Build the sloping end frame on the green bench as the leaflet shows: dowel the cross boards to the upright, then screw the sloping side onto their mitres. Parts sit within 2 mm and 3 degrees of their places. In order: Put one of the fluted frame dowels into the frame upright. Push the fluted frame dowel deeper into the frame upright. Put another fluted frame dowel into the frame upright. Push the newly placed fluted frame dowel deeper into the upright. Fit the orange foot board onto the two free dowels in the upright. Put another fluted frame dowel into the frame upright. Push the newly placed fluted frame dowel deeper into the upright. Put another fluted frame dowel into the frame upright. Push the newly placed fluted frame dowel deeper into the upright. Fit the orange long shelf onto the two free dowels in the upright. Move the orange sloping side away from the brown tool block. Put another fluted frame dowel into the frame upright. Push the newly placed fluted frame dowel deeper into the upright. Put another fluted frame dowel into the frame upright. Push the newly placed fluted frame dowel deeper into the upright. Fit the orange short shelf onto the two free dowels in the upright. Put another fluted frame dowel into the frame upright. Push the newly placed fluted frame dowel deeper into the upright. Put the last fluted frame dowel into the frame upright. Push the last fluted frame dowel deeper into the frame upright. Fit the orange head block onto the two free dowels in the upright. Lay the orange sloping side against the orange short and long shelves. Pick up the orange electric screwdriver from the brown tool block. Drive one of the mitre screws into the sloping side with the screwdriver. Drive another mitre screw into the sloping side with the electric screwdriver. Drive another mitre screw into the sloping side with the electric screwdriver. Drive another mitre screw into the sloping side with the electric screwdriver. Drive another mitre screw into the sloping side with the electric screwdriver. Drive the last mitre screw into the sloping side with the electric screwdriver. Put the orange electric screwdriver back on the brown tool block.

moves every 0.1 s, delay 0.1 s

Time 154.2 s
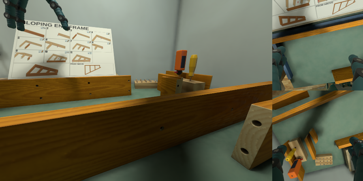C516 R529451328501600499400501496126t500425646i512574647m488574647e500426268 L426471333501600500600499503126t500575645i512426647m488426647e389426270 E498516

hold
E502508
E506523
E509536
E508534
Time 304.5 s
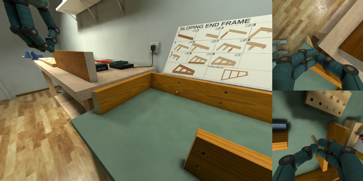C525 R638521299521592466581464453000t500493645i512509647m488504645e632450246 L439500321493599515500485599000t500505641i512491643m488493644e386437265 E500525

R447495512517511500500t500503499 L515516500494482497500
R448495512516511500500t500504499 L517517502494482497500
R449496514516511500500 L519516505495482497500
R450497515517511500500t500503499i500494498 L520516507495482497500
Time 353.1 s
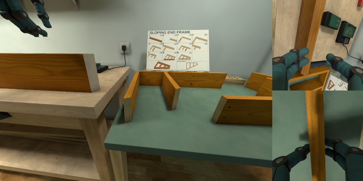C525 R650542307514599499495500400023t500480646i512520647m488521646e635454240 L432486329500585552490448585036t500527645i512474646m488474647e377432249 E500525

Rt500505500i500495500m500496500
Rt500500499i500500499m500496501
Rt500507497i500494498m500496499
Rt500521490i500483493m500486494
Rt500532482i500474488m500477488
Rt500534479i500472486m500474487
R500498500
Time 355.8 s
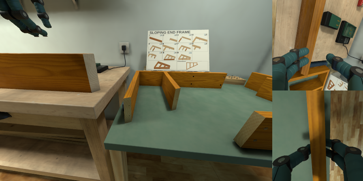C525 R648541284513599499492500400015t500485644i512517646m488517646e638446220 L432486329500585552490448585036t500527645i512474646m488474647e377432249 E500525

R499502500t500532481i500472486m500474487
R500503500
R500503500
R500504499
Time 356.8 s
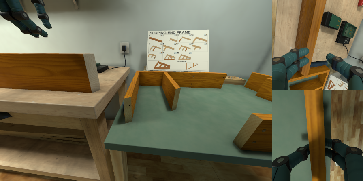C525 R648543284513599499492500400019t500482645i512518646m488518646e638447221 L432486329500585552490448585036t500527645i512474646m488474647e378432249 E500525

Rt500491500i500508500m500508500
hold
hold
R499491500
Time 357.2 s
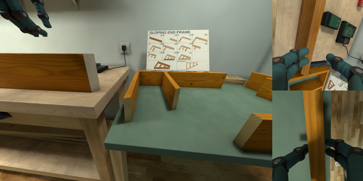C525 R648544284513599499492500400033t500475645i512525646m488525646e638447221 L432486329500585552490448585036t500527645i512474646m488474647e377432249 E500525

R497480500t500503501i500496500m500497501
R496468500t500511501i500488500m500489501
R495460498e499495482
R496459489t500504499i500497499m500497499e498494475
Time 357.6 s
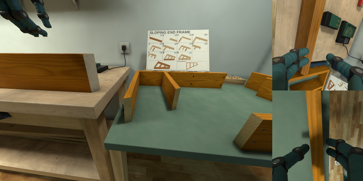C525 R647536284513599499492500400030t500476646i512523647m488524647e637444218 L432486329500585552490448585036t500527645i512474646m488474647e377432249 E500525

R497461481t500515494i500488496m500488496
R498463475t500525488i500480492m500480492
R497465475t500501501i500499501m500499501
R498472480t500498502i500501501m500500501
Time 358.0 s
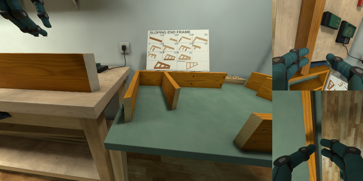C525 R646519277513599499492500400000t500493641i512509643m488510644e636441205 L432485329500585552490448585036t500527645i512474646m488474647e377432249 E500525

R499480486t500487506i500509504m500508504
R499489493t500493503i500505502
R500496498
hold
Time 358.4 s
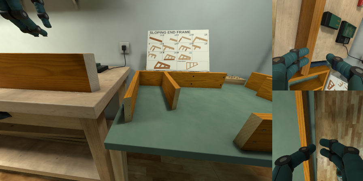C525 R645509270513599499492500400009t500486645i512513646m488513646e634440197 L432485329500585552490448585036t500527645i512474646m488474647e377432249 E500525

hold
hold
B500498501
B500496503
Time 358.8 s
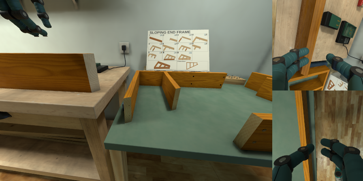C525 R645509271513599499492500400012t500485646i512514646m488514647e634440197 L432485329500585552490448585036t500527645i512474646m488474647e377432249 E500525

B500493506
B500489508
B499486510
B499483513
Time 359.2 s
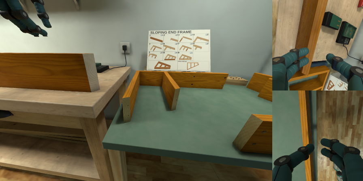C525 R645509270513599499492500400012t500485646i512514646m488514647e633440197 L432486329500585552490448585036t500527645i512474646m488474647e377432250 E500525

B500480515
B500478517
B500476519
B500473521
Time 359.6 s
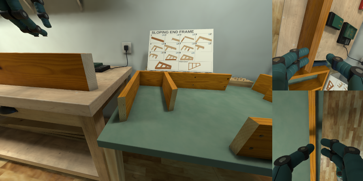C525 R645509271513599499492500400012t500485646i512514646m488514647e633440196 L432485329500585552490448585036t500527645i512474646m488474647e376432250 E500525

B499471522
B499469523
B500467525
B500465527
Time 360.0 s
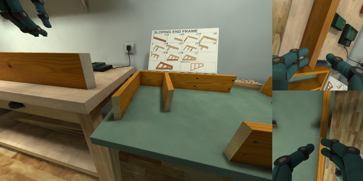C525 R645509271513599499492500400012t500485646i512514646m488514647e632440196 L432485329500585552490448585036t500527645i512474646m488474647e376432250 E500525

B500463528
B500462528
B500462529
B499461530
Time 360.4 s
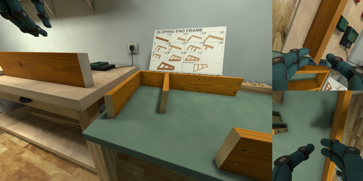C525 R645509271513599499492500400012t500485646i512514646m488514647e632440196 L432485329500585552490448585036t500527645i512474646m488474647e376432250 E500525

B499460531
B500460530
B500460530
B500460530
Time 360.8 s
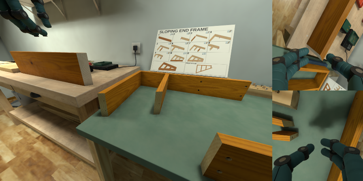C525 R645509271513599499492500400012t500485646i512514646m488514647e632440196 L432485329500585552490448585036t500527645i512474646m488474647e376432251 E500525

B500461530
B500462529
B500463529
B500464528
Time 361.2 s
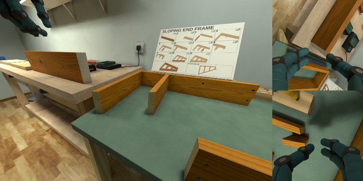C525 R645509271513599499492500400012t500485646i512514646m488514647e632440196 L432485329500585552490448585036t500527645i512474646m488474647e376432250 E500525

B500465526
B499467525
B499469524
B500471522
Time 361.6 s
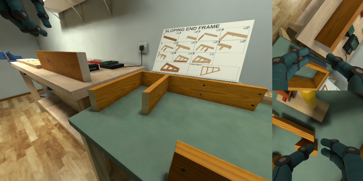C525 R645509271513599499492500400012t500485646i512514646m488514647e632440196 L432485329500585552490448585036t500527645i512474646m488474647e376432250 E500525

B500473520
B500475519
B500478517
B499481515
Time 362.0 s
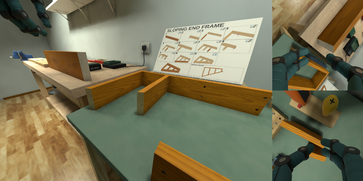C525 R645509271513599499492500400012t500485646i512514646m488514647e633440197 L432485329500585552490448585036t500527645i512474646m488474647e376432250 E500525

B499484512
B500487510
B500490508
B500493506
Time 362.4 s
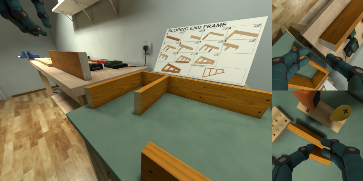C525 R645509271513599499492500400012t500485646i512514646m488514647e633440197 L432485329499585552490448585036t500527645i512474646m488474647e377432250 E500525

B500496503
hold
hold
R493503499500504504500
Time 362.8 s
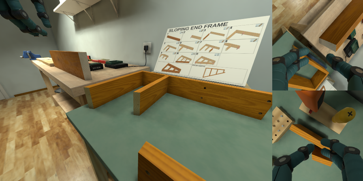C525 R645509271513599499492500400012t500485646i512514646m488514647e634440197 L432485329499585552490448585036t500527645i512474646m488474647e377432249 E500525

R487507499501508509500
R480512498502512514500
R474515497502516518500
R471516496502518520500
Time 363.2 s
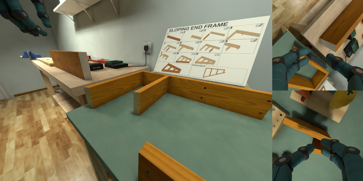C525 R638513270498600500478499402012t500485646i512514646m488514647e634440197 L432485329500585552490448585036t500527645i512474646m488474647e377432249 E500525

R472516498502518521500
R481516506502519519500
R492515515502520517500
R505514527502521514500
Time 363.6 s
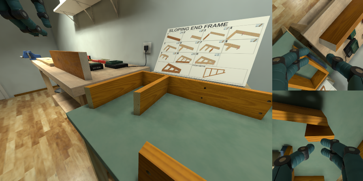C525 R628520271470595507453492412012t500485646i512514646m488514647e634440196 L432485329500585552490448585036t500527645i512474646m488474647e377432249 E500525

R515513536502522512500
R521513542501523511500
R524512543501523510500
R524512544501524509500
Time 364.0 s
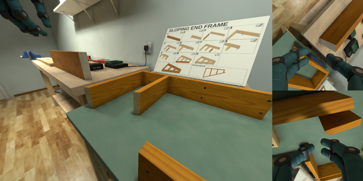C525 R634526287458588521429483432012t500485646i512514646m488514647e637443208 L432485329500585552490448585036t500527645i512474646m488474647e377432249 E500525

R524512543502524509500
R523512544502523510500
R524512544501523510500
R523511544501523509500e496515539
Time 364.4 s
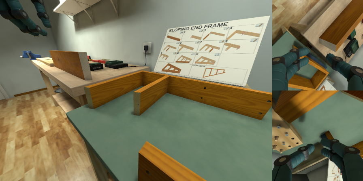C525 R644531306456581538413472459012t500485646i512514646m488514647e638448224 L432485329500585552490448585036t500527645i512474646m488474647e377432249 E500525

R523509544501522509500
R523504545502520508500
R523504543501519508500
R519502536501515506500
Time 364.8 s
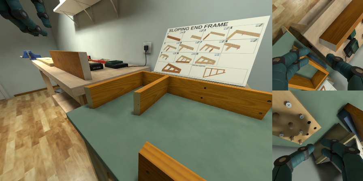C525 R654534326460575552409460487012t500485646i512514646m488514647e635456241 L432485329499585552490448585036t500527645i512474646m488474647e377432249 E500525

R514501526501511504500
R508499513501506502500
hold
R501500500
